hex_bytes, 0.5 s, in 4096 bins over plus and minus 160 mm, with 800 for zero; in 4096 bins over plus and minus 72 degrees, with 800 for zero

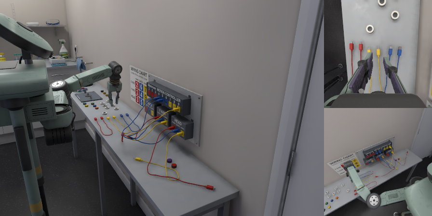R -317 552 1651, -12 97 22, 88 1 47, 28. Base. Camera 678, 0 34 94, 100 -1 0

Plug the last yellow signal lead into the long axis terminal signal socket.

80C8048657FF7FA7DAC46800800800
